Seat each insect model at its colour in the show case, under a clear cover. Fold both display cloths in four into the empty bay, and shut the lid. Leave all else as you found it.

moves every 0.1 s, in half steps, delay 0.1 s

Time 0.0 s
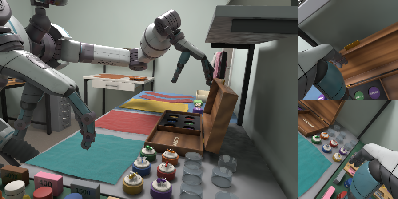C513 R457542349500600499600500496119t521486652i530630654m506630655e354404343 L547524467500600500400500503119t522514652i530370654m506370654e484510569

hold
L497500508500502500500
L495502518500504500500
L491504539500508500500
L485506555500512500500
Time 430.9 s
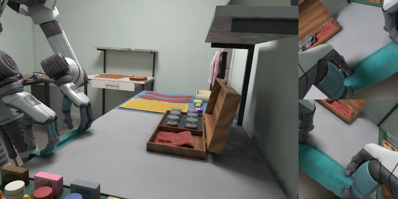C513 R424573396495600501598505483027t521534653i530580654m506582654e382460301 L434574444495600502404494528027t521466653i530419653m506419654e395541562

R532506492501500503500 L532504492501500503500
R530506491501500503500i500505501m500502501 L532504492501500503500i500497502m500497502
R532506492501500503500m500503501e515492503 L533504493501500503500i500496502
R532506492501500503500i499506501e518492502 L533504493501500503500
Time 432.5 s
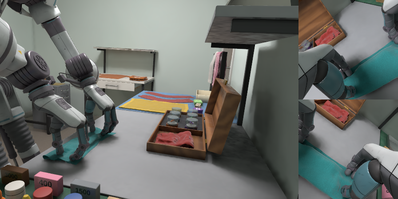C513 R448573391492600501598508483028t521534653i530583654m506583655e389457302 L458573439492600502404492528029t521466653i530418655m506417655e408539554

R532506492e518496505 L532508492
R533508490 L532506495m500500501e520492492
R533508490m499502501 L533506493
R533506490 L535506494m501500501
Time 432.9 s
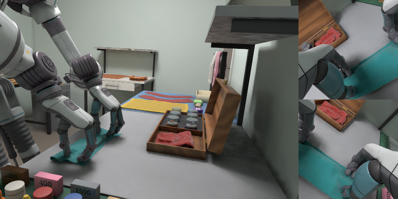C513 R453573390492600501598508483028t521534653i530582654m506582654e392456302 L464573437492600502404492528029t521466653i530418655m505416654e411538553

R533506490 L532508492i500496500
R532508492m500502501 L532508492
R533508490i500503501 L532506492
R533506490 L532506492
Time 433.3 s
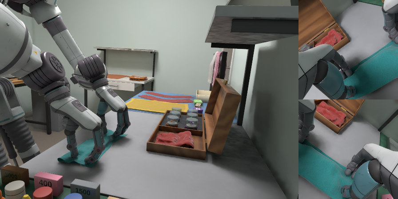C513 R459573388492600501598508483028t521534653i530583654m505582654e394455303 L470573436492600502404492528028t521466653i530418654m506418654e414537551

R533508490 L533506493
R532508492 L533506493i500497501
R530508491m501503501 L530506494
R530508491 L528506494e517492492
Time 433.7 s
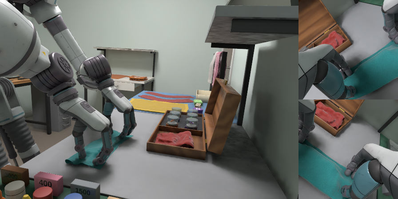C513 R465572387492600501598508483027t521534653i530582654m505582654e396455304 L476573435492600502404492528028t521466653i530417654m506418654e417536548

R524508492 L523506494m500497500
R518508495i501505502 L519506496i500497501
R509508497
Re511498505 L506506499m499499501
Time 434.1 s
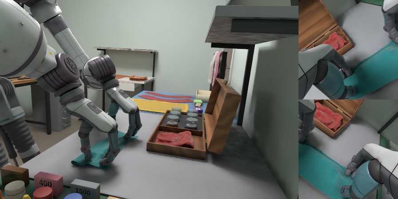C513 R470572386492600501598508483027t521534653i530581655m506582654e397455304 L480573434492600502404492528029t521466653i530418654m506417654e419535547

Ri500506501m499502501
hold
Ri500506501m499501500
Ri500506501 Li501497501
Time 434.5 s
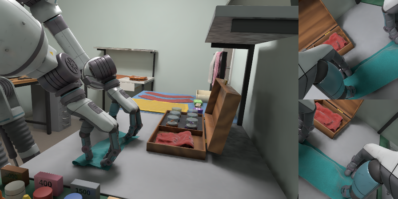C513 R470572386492600501598508483028t521534653i530581655m506583655e398455305 L481573434492600502404492528029t521466653i530418654m505417654e419535547

hold
R502504497i500507501 L503502499
R502498497 L503496499
R507488497 L506488499i500497501m501500500
R509480497i500503500m501499500 L509480497
R517478497i500498499 L515478496i499502500
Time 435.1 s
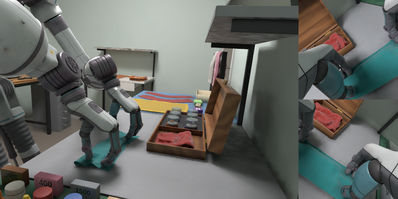C513 R471572385492600501598508483031t521534653i530587656m505584655e398454304 L481572434492600502404491528030t521466653i530415655m505416655e420535547

R519484496i500495499 L519482496i500503499m500501500
R519490496m500499500 L519490496
R517494497i500497500 L515494496i500501499
L508498498
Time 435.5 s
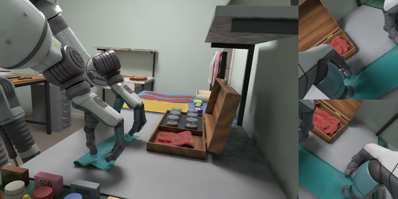C513 R474568385492600501598508483029t521534653i530584655m506583655e398452304 L485568433492600502404491528029t521466653i530417655m506417655e423533545

L503498499
R500500500 L500500500
hold
hold
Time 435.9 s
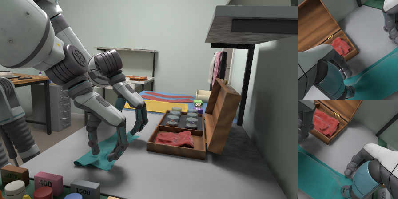C513 R475567384492600501598508483028t521533653i530582655m506582655e398452304 L486568433492600502404491528028t521466653i530418654m506418655e423533544

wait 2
R497502501 L500502500
hold
R498502499
hold
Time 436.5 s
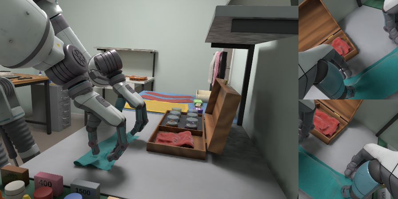C513 R475567384492600501598508483028t521534653i530582655m506582655e398452304 L486568433492600502404491528028t521466653i530418654m506418655e423533544

R500502500
hold
R500502500 L499502502
R499504497 L499506502
R498508496 L498510503
R498512496 L498512506
